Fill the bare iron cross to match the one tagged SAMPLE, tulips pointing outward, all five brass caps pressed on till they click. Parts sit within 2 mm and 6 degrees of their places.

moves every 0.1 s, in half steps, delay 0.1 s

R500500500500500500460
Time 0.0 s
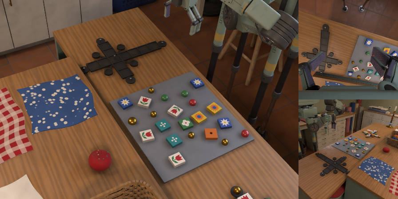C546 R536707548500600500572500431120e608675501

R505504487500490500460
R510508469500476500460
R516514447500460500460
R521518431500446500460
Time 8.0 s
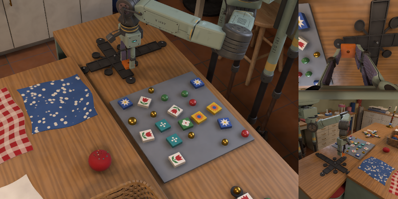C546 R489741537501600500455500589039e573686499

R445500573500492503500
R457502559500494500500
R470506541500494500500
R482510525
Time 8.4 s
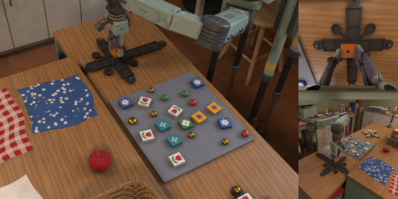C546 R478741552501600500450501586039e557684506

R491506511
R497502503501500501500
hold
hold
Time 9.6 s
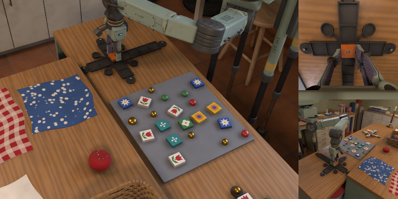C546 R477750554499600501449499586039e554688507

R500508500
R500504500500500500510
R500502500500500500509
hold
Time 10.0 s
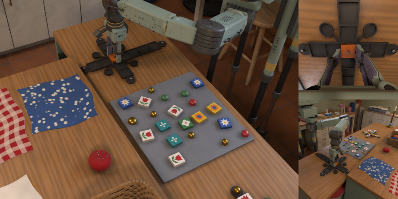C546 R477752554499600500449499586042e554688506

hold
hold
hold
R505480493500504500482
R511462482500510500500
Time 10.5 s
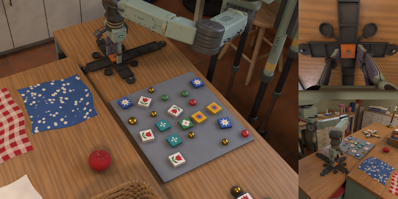C546 R477751554500600501449499586048e554689506

R524460453500524500500
R540470422499540499500
R547480404499550499500
R550488401500552500500
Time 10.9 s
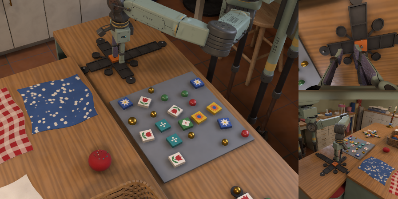C546 R483744542500600500469500595030e562687503

R552494400501554499500e575530466
R552498400499554499500
R551500399499554499500
R552500400499554499500
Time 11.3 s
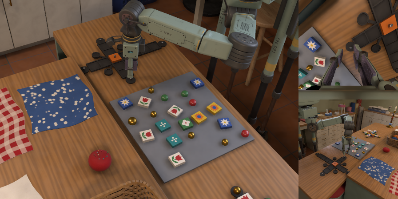C546 R495743520500600500509500600030e579692495

R550502401499554499500
R550502401499554499500
R549502406500552500500
R547504410500548500500e550504498
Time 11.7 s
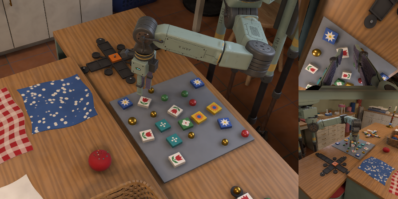C546 R506743499500600500547500588030e593697492

R541508421500542500500e544486503
R531510436497534500500
R521514456497524500500
R511516476500514500500
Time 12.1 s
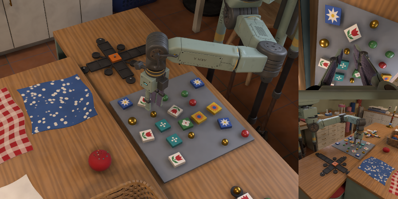C546 R514745483500600500570500571030e602697492

R505512490500506500500
hold
hold
hold
R500512500
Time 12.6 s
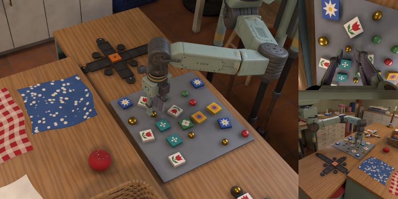C546 R515747481500600500573500568030e604699492

R499524501
R500524503
R500516500
R500508500
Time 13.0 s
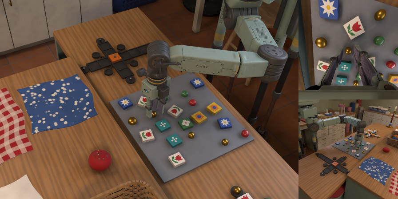C546 R515750481500600500573500568030e604700492

R500504500
hold
R500500500500500500470
hold
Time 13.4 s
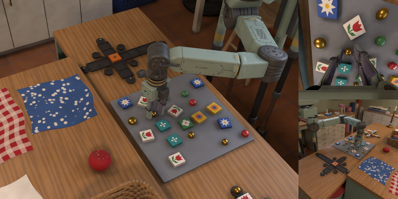C546 R515751481500600500573500568030e604701491

hold
hold
hold
hold
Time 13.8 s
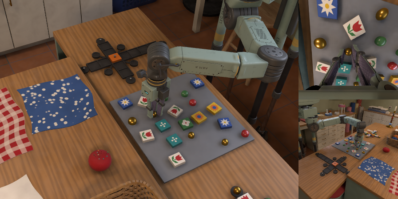C546 R515751481500600500573500568020e604701491

hold
hold
hold
hold
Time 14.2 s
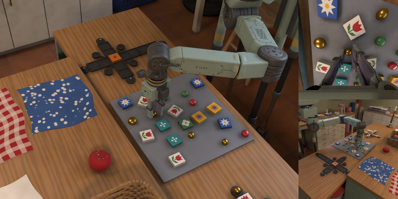C546 R515751481500600500573500568019e604701491

R499480501500502500500
R493460507500506500500
R468456527500520500500
R442464549500536500500
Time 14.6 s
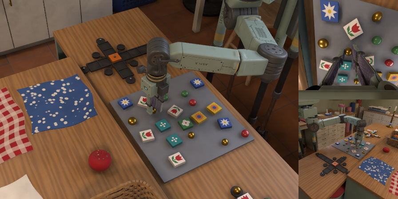C546 R514746482500600500575500566019e603699492

R424478562499548499500
R418486568500552500500
R418492571500552500500
R420496569499550501500
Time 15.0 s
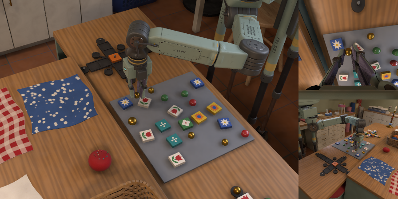C546 R497742496501600500594499535019e588696493

R418498568499550501500
R417500569501552501500
R418500568501552501500
R420500569501552501500
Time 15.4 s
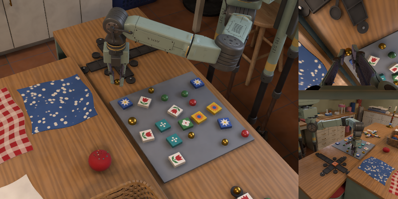C546 R479741511501600500600499497019e569696497

R420502569499550501500
R418506568499550501500
R423508564499548501500
R425510564501548501500
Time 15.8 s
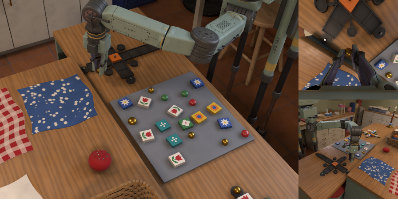C546 R462742525501600500592499460019e550697506

R436514554501540501500
R450518541499530501500
R471522524499520501500
R485522511501510501500
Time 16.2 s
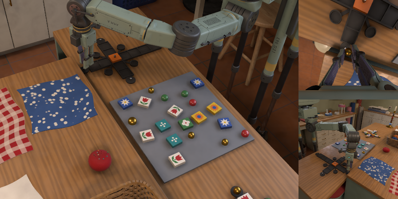C546 R449745536501600500577499436019e536699516

R494514503
R500504500
hold
hold
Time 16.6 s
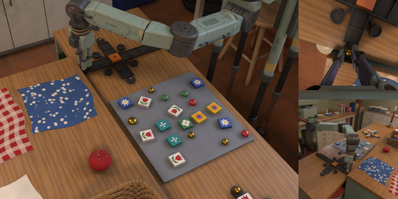C546 R448748537500600500576500434019e535701517

R500504500
R500508500497500500500
R500512500
R500512500
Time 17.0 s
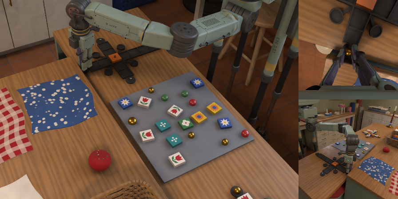C546 R448749537500600499575499434019e535701517

R500512500
R500510500
hold
R500502500500500500511
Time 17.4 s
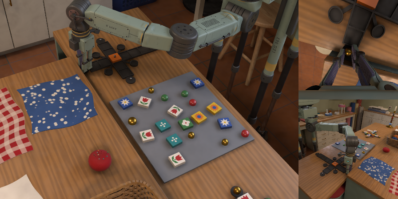C546 R448751537500600499576499434019e535702517

hold
hold
hold
hold
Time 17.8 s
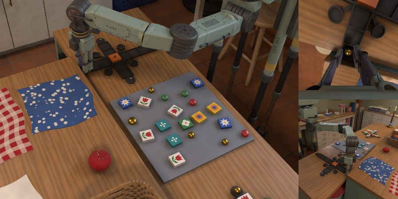C546 R448751537500600499575499434030e535702517

hold
R501488499
R501476499
hold
R500496500
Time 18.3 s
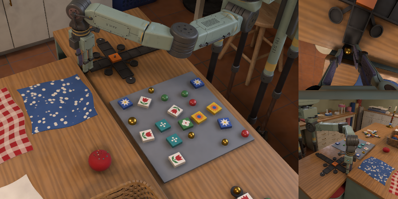C546 R448749537500600499576499434030e535701517

hold
R500500500500500500470
hold
hold
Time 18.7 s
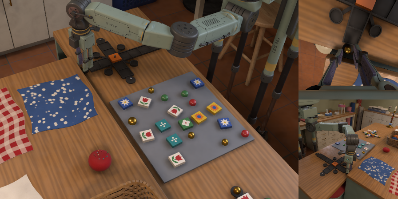C546 R448748537500600499576499434030e535701517

hold
hold
hold
hold
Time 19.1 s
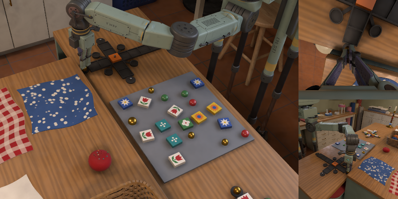C546 R448748537500600499576499434000e535701517

hold
R500502500
R500508500
R500514500
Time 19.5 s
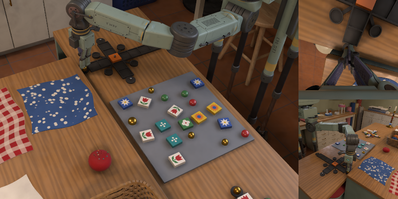C546 R448748537500600499576499434000e535701517

R500520500
R500526500
R500532500
R500536497
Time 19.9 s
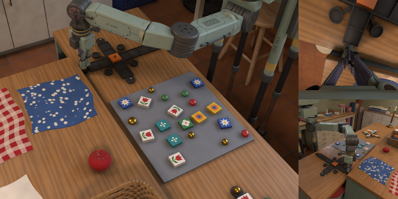C546 R448750537499600499575500434000e535701517

hold
hold
R501514499
R504494496500500497540
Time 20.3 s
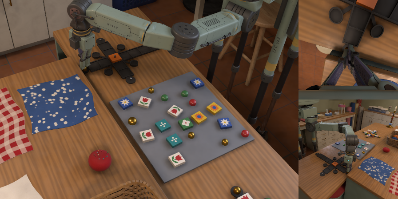C546 R448750537498600499575501434000e535701517

R528476480500494497540
R554460461500488500540
R571466447500486500540
R580484442501484499537
